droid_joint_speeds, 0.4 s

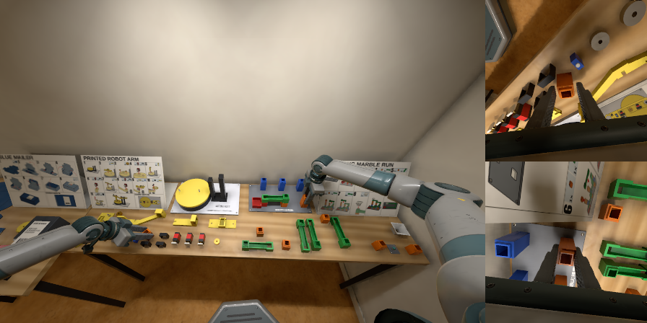R joints 58 49 -81 85 70 -72 -48, 606 -376 70, 0 0 -100, -100 10 0, 31. L joints 26 72 -64 103 66 -35 -9, 488 429 40, 32 -28 -91, 65 76 0, 43. Torso joints 884. Base. Camera 137 -4 814, 72 -5 -69, -6 -100 0

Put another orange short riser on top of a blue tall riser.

[0.00, 0.00, 0.00, 0.00, 0.00, 0.00, 0.00, 1.00, -0.02, -0.04, -0.01, -0.06, -0.01, 0.03, -0.02, 0.66, 0.000, 0.000, 0.000, 0.000]
